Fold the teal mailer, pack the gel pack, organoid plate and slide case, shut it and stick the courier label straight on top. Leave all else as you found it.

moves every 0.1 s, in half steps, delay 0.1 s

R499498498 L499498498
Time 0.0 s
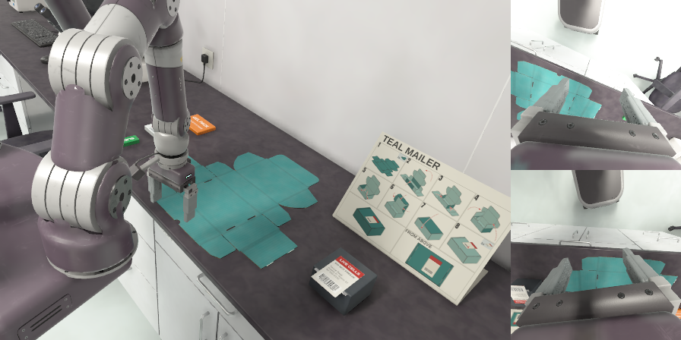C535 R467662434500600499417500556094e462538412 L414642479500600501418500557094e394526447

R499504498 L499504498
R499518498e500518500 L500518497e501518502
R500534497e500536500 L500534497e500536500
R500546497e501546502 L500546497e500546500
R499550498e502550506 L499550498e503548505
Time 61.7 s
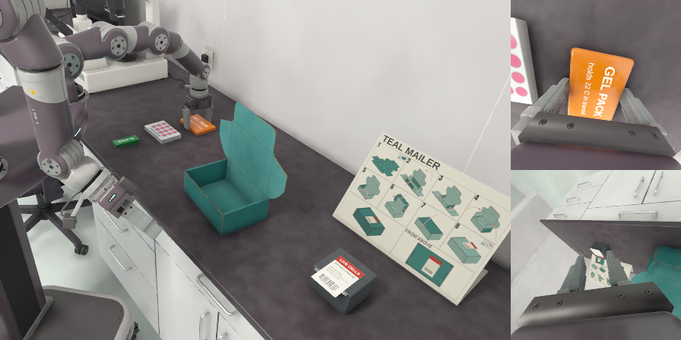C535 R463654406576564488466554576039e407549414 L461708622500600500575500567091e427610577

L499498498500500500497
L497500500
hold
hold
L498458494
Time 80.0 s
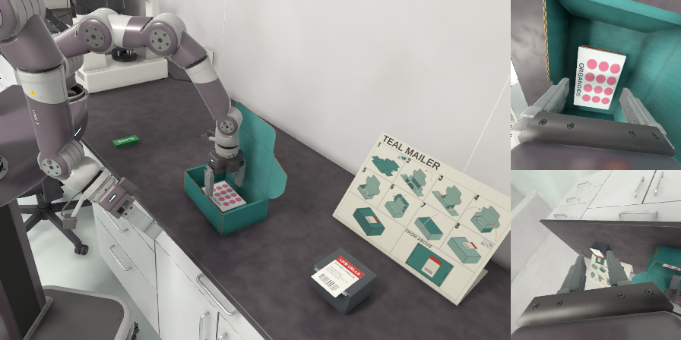C535 R463654406576564488466554577039e407549414 L495688501501600500581500558094e448575507

L443460568
L430486581501496502500
L427498587501488502500
L425500588501474502500
L424502586501460502500
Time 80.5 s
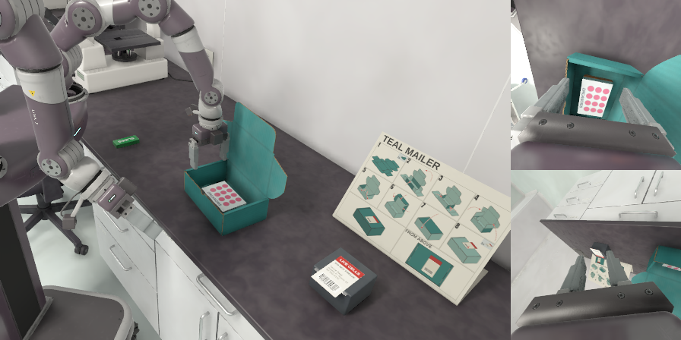C535 R463654406576564488465554576039e407549414 L478681520501600499578500563094e440564519

L424502586501450502497
L425500588501448502500
L424502586501448502497
L420504581501448502500
L417506574501448502497
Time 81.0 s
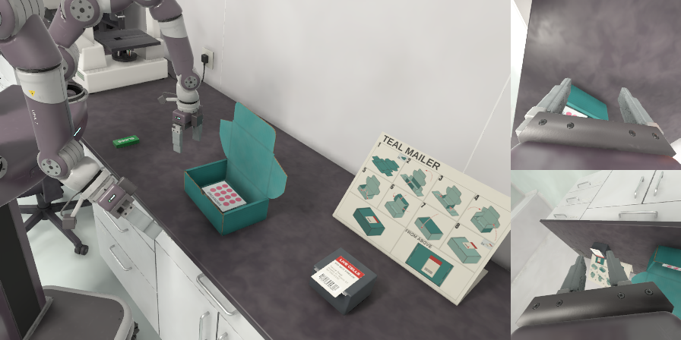C535 R463654406576564488465554576039e407549414 L459681543501600499543501590088e432560535

L410512567501446502500
L407516559503448500497
L402520552503448500500
L400520549501448502497
L398522550501448502500
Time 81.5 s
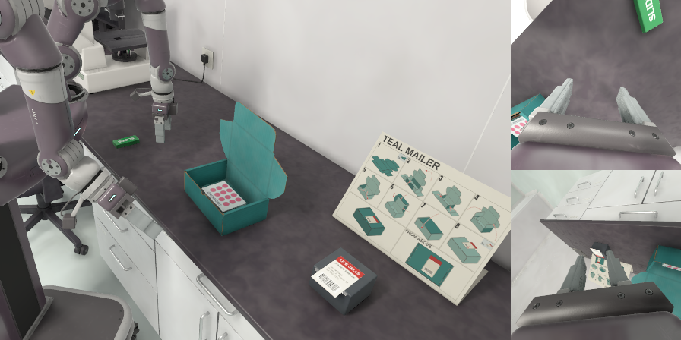C535 R463654406576564488465554576039e407549414 L434686559501600499496501600079e421561551

L398522550501448502497
L402522548500448500500e430518557
Re504500499 L402522548500448500497e422522548
L400522546500446500500e418522546
L421516534502458499497
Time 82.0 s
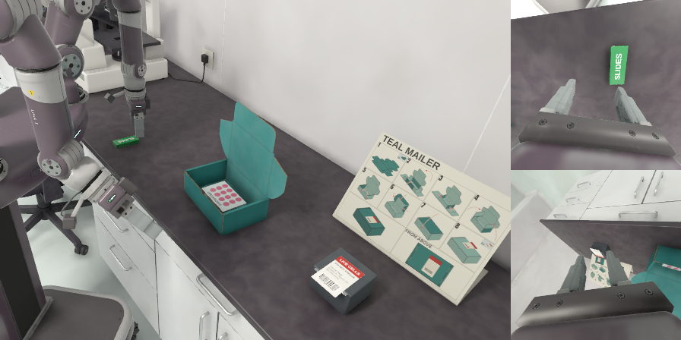C535 R463654406576564488465554576039e407548414 L408692573500600499450501587073e401566565

L460510513502480499500
L490502503502494499497
Le504502512
L499500498500500500497e504500512
Le505500514
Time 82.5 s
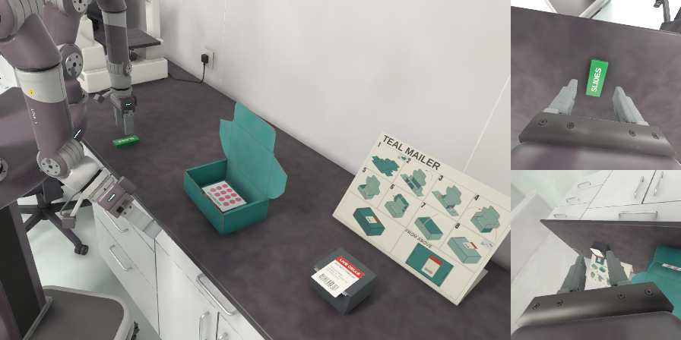C535 R463654406576564488466554576039e407548414 L401694576500600500438500579064e397568567

L499500498500500500497
hold
L499498498500500500497
hold
L499498498500500500497
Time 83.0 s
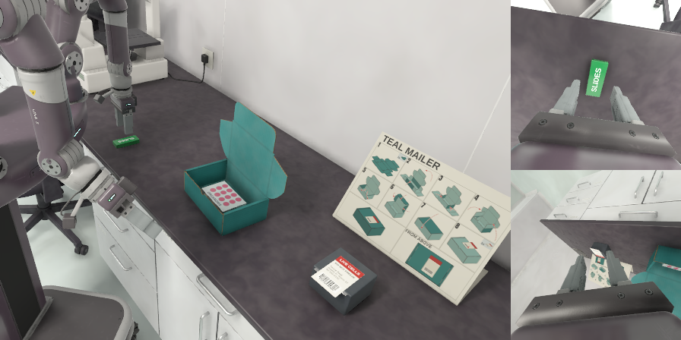C535 R463654406576564488466554576039e408548414 L401694576500600499438500579058e398568568

hold
L499498498502500499497
L500520500
L500550500500500500500
L500556500e510554525
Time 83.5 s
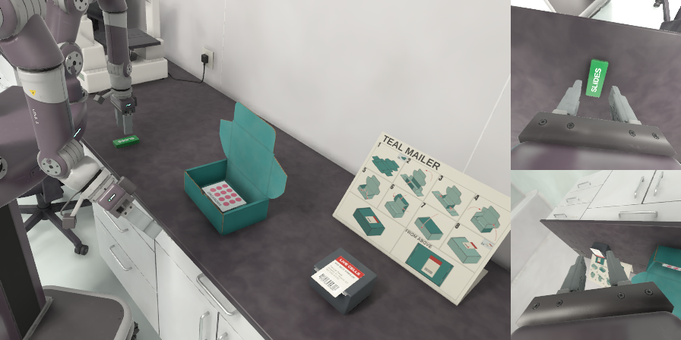C535 R463654406576564488466554576039e408548414 L401697577500600500438500579052e398573569

L500538500e508536521
L499524498e507524517
L499518498e505520514
L499514498e504516509
L499506498502500499497e503508505
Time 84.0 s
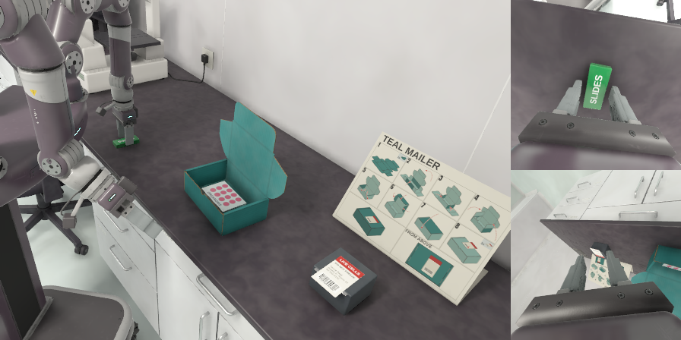C535 R463654406576564488466554576039e408548414 L401707577500600499438500579052e400580573

L499502498
L500500500500500500497
L499500498
L499500498500500500497
hold
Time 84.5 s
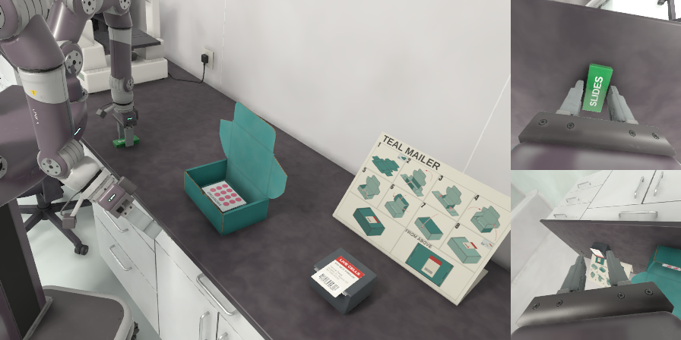C535 R463654406576564488466554576039e409548414 L401707577500600500438500579043e400581574

L499500498500500500497
hold
L499498498500500500497
hold
L499498498500500500497
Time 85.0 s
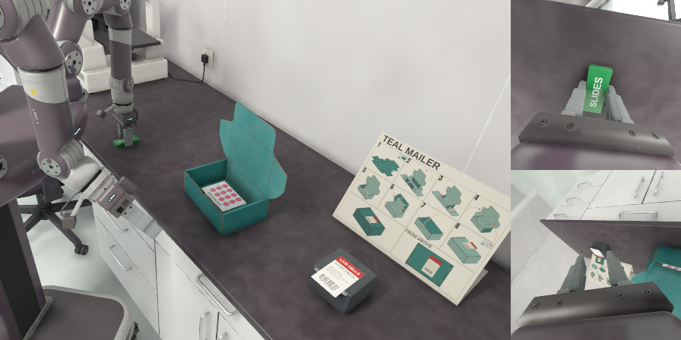C535 R463654406576564488466554576039e409548414 L401708577500600499438500579036e400581574

hold
L500498497
hold
hold
L499492498
L502454496
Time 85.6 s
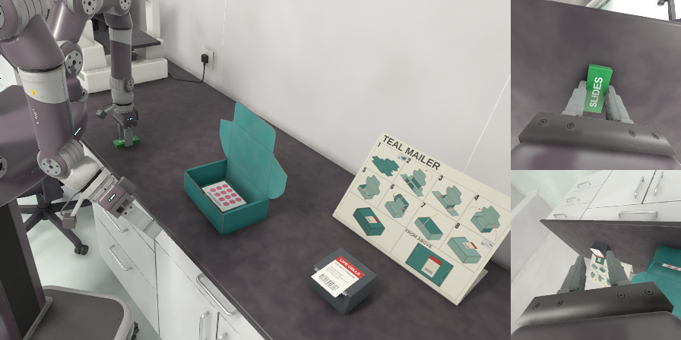C535 R463654406576564488466555576039e409548414 L401707577500600499438500579036e400581573

L511418495502502499500
L535418480500512500500
L562434466500526500500
L580456458500540500500
L591470455500548500500
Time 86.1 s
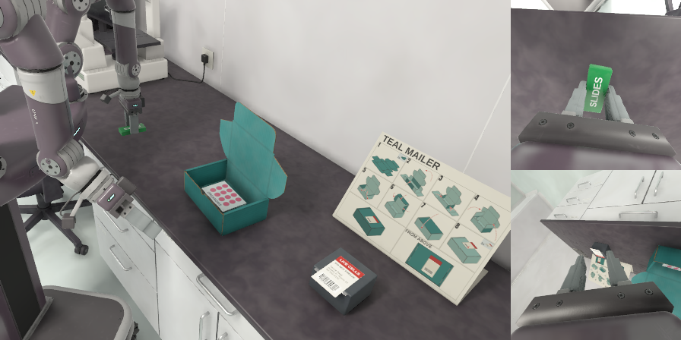C535 R463654406576564488466555576039e409548414 L413690571500600501453500588036e407564561

L594476453497552500500
L593476451497554500500
L591476452499554498500
L591476452499554498500
L591478448499554498500
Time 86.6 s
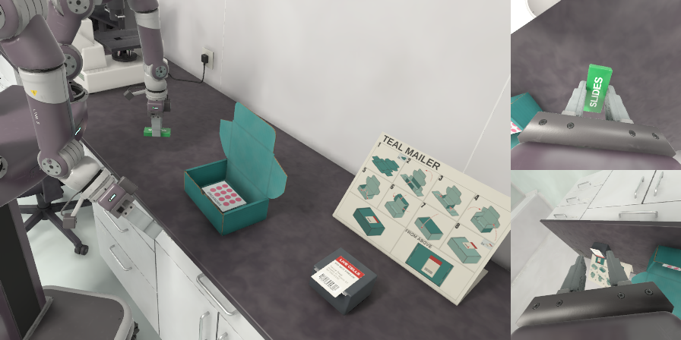C535 R463654406576564488466555576039e409548414 L438684558499600500500500600036e422560546

L589480442499554498500
L584486435499554498500
L578492427499554498500
L571494420498554497500
L564498418496552498500
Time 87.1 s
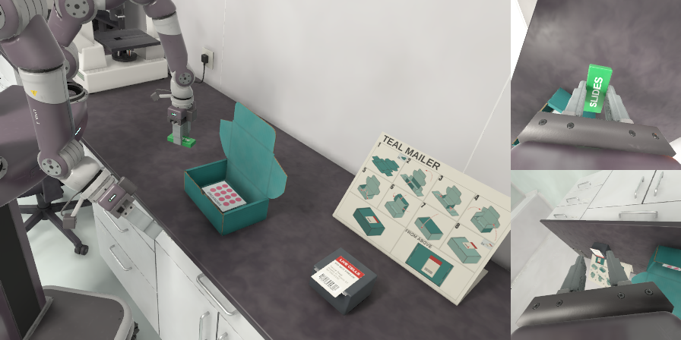C535 R463654406576564488466554576039e408548414 L460681541499600501547500588036e432561531

L565498415499554498500
L565500415499552498500
L565500415499546498500
L566500414497536500500
L566500414497520500500
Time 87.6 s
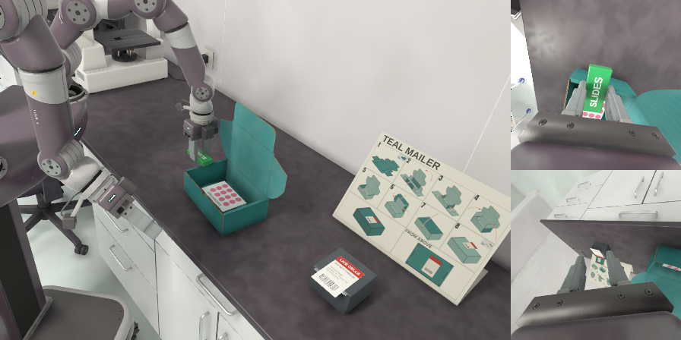C535 R463654406576564488466554576039e408548414 L478681519499600501580500560036e440566516

L565500415
L563500416499502498500
L559500421
L537500449
L513498481
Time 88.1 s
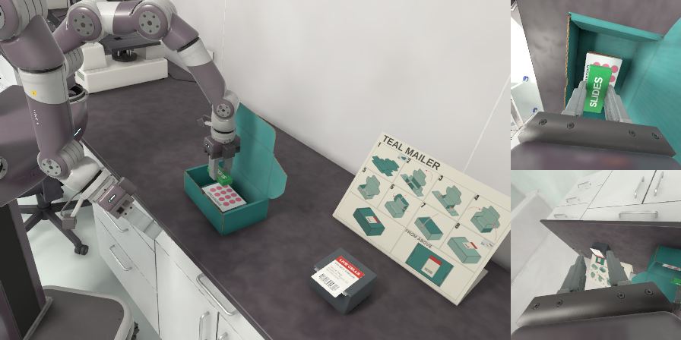C535 R463654406576564488466554577039e408548414 L493682499499600500582500558036e446574505

hold
hold
L497498500499500498500
hold
L504510502
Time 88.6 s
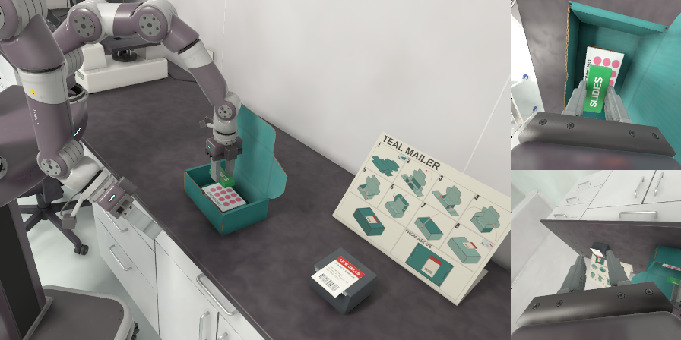C535 R463654406576564488466554576039e408548414 L494681499500600500582500558036e446574505

L511530509
L514548512
L507554507
L500548503
L498534501
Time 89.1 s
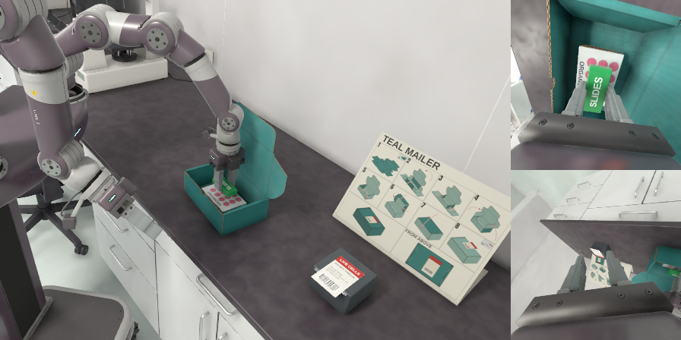C535 R463654406576564488465554576039e408548414 L496693500500600500582501558036e450584506

L498522501
L498520501
L497516500
hold
hold
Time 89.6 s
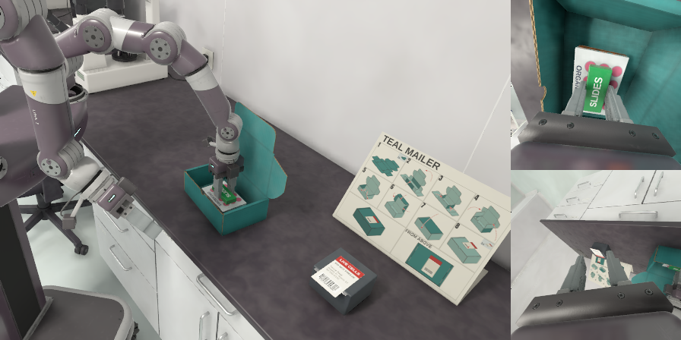C535 R463654406576564488466554576039e408548414 L496698500500600500582500558036e451588505

L498502501500500500518
hold
hold
hold
L497490500
L496458498
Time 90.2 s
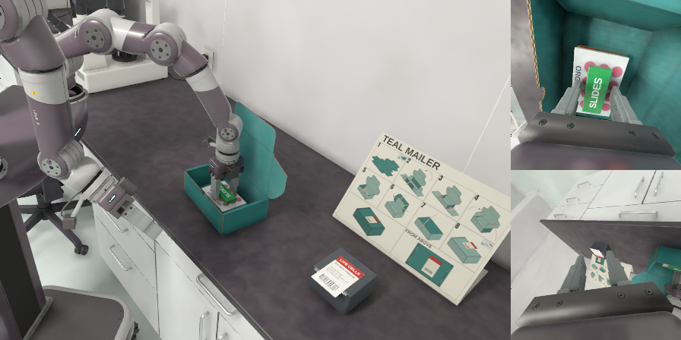C535 R463654406576564488466554576039e408548414 L496698501500600500582500558054e451588505

L496424498
L492406496500504497500
L488406494502512496491
L483410493503526493500
L479412491504540488476
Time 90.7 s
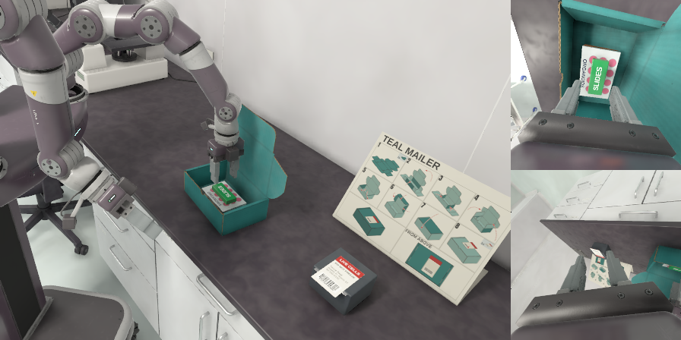C535 R463654406576564488466554576039e408548414 L495678499503600500585497552044e443569505

L472416488504544485500
L468416486504546485485
L467418484504546485500
L467418484504546485485
L467418484504546485500
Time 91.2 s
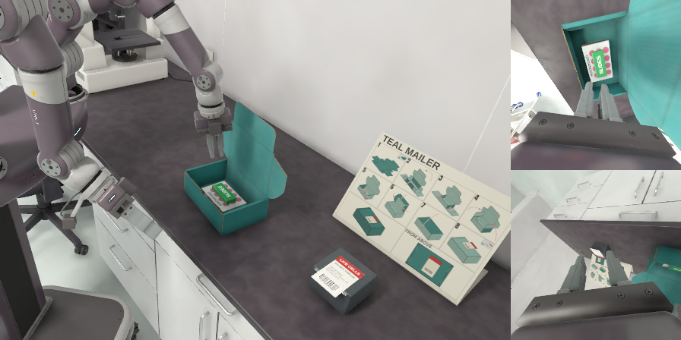C535 R463654406576564488466554577039e408548414 L487656496518598500597482514000e426550505

L468422483504544485500
L479450491501528492500
hold
hold
hold
